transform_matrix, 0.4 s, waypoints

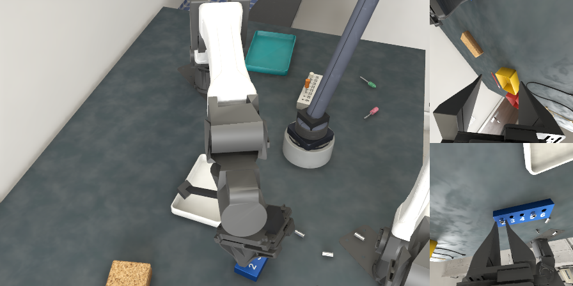R 266 163 34, -16 35 -92, -89 -46 -2, 17. L 324 354 129, 54 -44 -72, 1 86 -51, 75. Camera 534 513 709, -37 -62 -69, -86 52 0
right matrix: 0.430 -0.888 -0.162 0.266 -0.818 -0.459 0.346 0.163 -0.381 -0.016 -0.924 0.034; gripper: 0.017
left matrix: -0.844 0.012 0.536 0.324 -0.264 0.860 -0.436 0.354 -0.466 -0.510 -0.723 0.129; gripper: 0.075

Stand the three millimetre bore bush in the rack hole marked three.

right matrix: 0.429 -0.888 -0.164 0.266 -0.820 -0.459 0.341 0.161 -0.379 -0.012 -0.925 0.030
